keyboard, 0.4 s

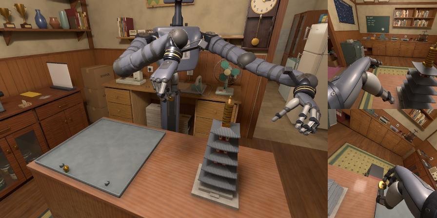R 16 212 517, 8 100 -5, -58 0 -81, 11, tips 17 29 106, 18 64 107, 7 45 62, -10 42 56, -22 42 51. L 419 287 489, -67 71 -21, -1 28 96, 96, tips 15 12 123, 21 -106 124, 4 -106 125, -13 -107 122, -28 -104 102. Base. Camera 580, -1 42 91, 100 1 0

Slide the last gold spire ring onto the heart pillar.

R> d105 r26 s20 q8 x11
